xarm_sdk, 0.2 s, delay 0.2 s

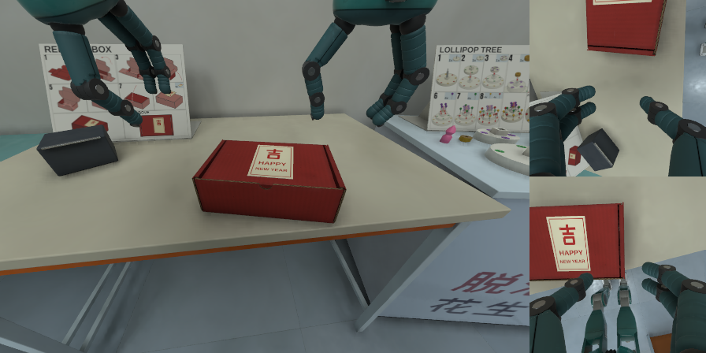R 442 -113 180, 11 0 -99, -10 -99 -1, 61, tips 0 -40 146, 12 38 146, -12 38 147. L 460 167 192, 37 -5 -93, -92 9 -37, 55, tips 0 36 146, 12 -35 147, -12 -35 147. Base. Head 0 35. Camera 196 0 242, 82 0 -57, 0 -100 0
right.set_servo_cartesian([441.6, -112.5, 180.4, -179.6, -6.6, -5.8])
right.set_gripper_position(408)
right.move_thumb(0.0, -39.6, 145.7)
right.move_index(11.5, 37.8, 146.5)
right.move_middle(-11.5, 38.4, 146.8)
left.set_servo_cartesian([459.5, 167.1, 191.7, -158.3, -0.8, -96.0])
left.set_gripper_position(369)
left.move_thumb(0.0, 36.5, 145.7)
left.move_index(11.5, -35.5, 146.6)
left.move_middle(-11.5, -35.4, 146.6)
base.move(0.0, 0.0, 0.0)
head.move(0.0, 35.0)

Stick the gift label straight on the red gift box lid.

right.set_servo_cartesian([433.7, -186.7, 204.3, -179.8, -6.4, -5.8])
right.set_gripper_position(410)
right.move_thumb(0.0, -39.5, 145.7)
right.move_index(11.5, 38.1, 146.5)
right.move_middle(-11.5, 38.5, 146.2)
left.set_servo_cartesian([459.6, 167.1, 192.7, -158.2, -0.7, -96.0])
left.set_gripper_position(368)
left.move_thumb(0.0, 36.1, 145.7)
left.move_index(11.5, -35.6, 146.6)
left.move_middle(-11.5, -35.5, 146.6)
base.move(0.1, 0.0, 0.0)
